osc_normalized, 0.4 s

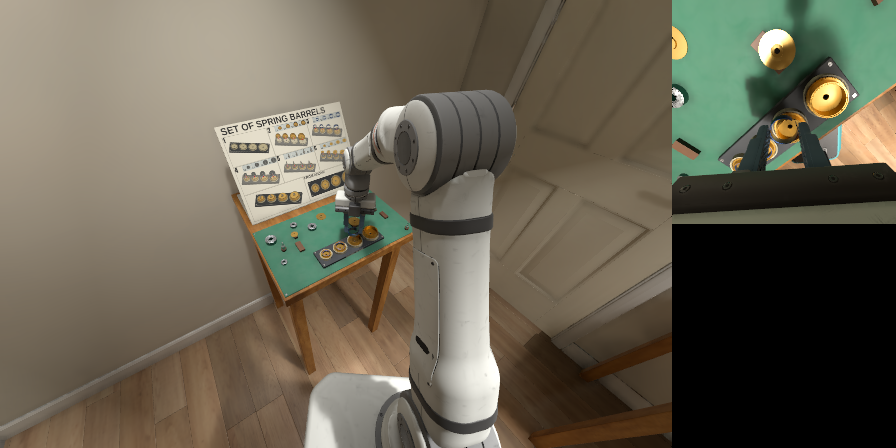R 543 135 58, -10 1 -100, -6 -100 0, 33. Base. Camera 5 155 595, 72 5 -70, 6 -100 0

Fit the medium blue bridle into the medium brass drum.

[-0.070, -0.035, -0.019, 0.007, 0.029, 0.006, 0.45, 0.000, 0.000, 0.000]
